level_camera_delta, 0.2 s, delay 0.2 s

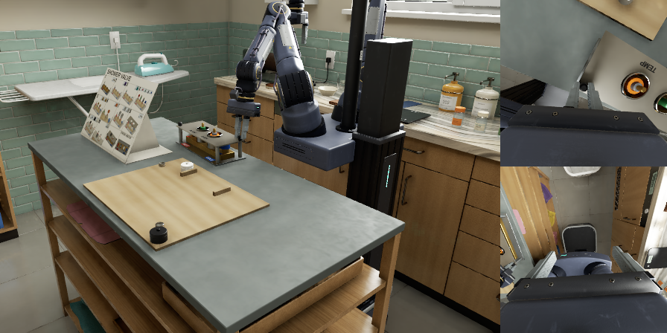R 189 196 1863, 0 100 0, 76 0 65, 110. L -29 472 1430, -11 98 -17, -86 -1 51, 15. Base. Camera 563, 0 38 92, 100 -1 0

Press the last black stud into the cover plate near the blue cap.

R500500500 L500500501500500500510 B500500500
